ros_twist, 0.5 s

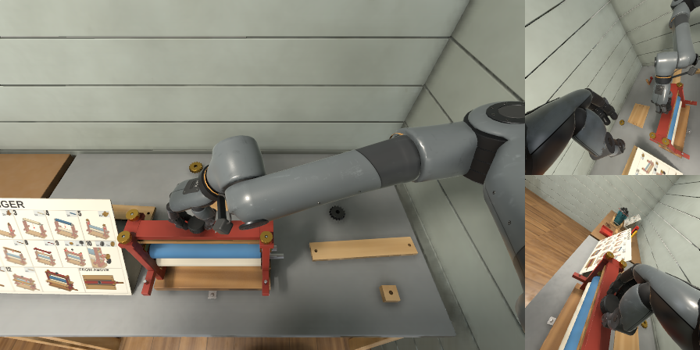R 389 141 292, 0 0 -100, 20 98 0, 30, tips 15 23 123, 26 69 125, 6 69 124, -13 41 57. L 376 350 608, 1 -1 -100, -82 57 -1, 37, tips 17 -20 124, 26 -74 125, 6 -74 125, -13 -40 67. Base. Head 0 50. Camera 128 0 771, 64 0 -77, 0 -100 0

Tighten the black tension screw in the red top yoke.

right_twist: {linear: {x: -0.001, y: 0.003, z: 0.000}, angular: {x: 0.01, y: 0.00, z: -1.82}}
right_gripper: {position: 0.015}
right_thumb: {thumb_x: 0.001, thumb_y: 0.003, thumb_z: 0.000}
right_index: {index_x: 0.000, index_y: -0.002, index_z: 0.001}
right_middle: {middle_x: 0.000, middle_y: -0.001, middle_z: 0.000}
right_ring: {ring_x: 0.000, ring_y: 0.002, ring_z: -0.003}
left_twist: {linear: {x: 0.000, y: 0.000, z: 0.000}, angular: {x: 0.00, y: 0.00, z: 0.00}}
left_gripper: {position: 0.037}
left_thumb: {thumb_x: 0.000, thumb_y: 0.000, thumb_z: 0.000}
left_index: {index_x: 0.000, index_y: 0.000, index_z: 0.000}
left_middle: {middle_x: 0.000, middle_y: 0.000, middle_z: 0.000}
left_ring: {ring_x: 0.000, ring_y: 0.000, ring_z: 0.000}
cmd_vel: {linear: {x: 0.000, y: 0.000}, angular: {z: 0.000}}
head: {pan: 0.00, tilt: 0.00}
